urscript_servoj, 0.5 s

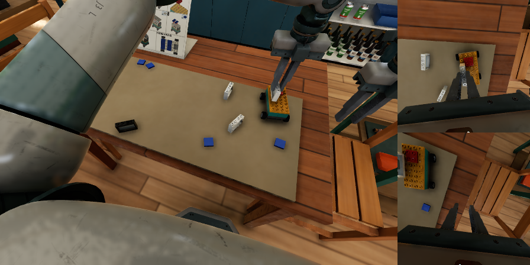R joints 113 56 -111 114 -80 83 49, 542 -323 115, 0 0 -100, 11 -99 0, 34. L joints 107 -2 -106 75 111 -79 79, 614 -116 122, 0 0 -100, 11 -99 0, 14. Torso joints 552. Base. Camera 123 17 514, 52 15 -84, 27 -96 0
servoj([1.9724, 0.9745, -1.9428, 1.9895, -1.3885, 1.4506, 0.8498]) # right
rq_move(188) # right
servoj([1.8736, -0.0329, -1.8528, 1.3138, 1.9394, -1.3761, 1.3793]) # left
rq_move(226) # left
set_torso([0.552])
set_base([0.000, 0.000, 0.0000])

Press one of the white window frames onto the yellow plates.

servoj([1.9707, 0.9710, -1.9422, 1.9893, -1.3884, 1.4489, 0.8530]) # right
servoj([1.8737, -0.0268, -1.8533, 1.3205, 1.9375, -1.3755, 1.3801]) # left
rq_move(255) # left
set_base([0.000, 0.000, 0.0001])
